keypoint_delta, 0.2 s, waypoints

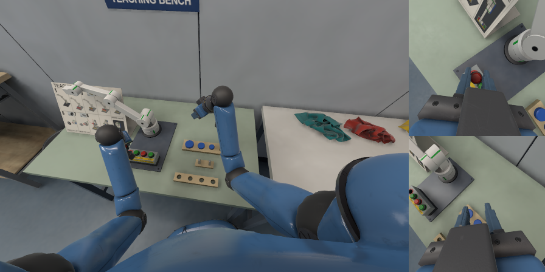R -33 489 506, -42 79 45, 71 -2 71, 36. L -395 589 391, -30 87 40, 80 0 60, 27. Base. Camera 1507, 0 80 60, 100 0 0

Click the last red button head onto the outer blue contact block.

R500500501501501498501501499 L500510499478499486522499519 B500500500
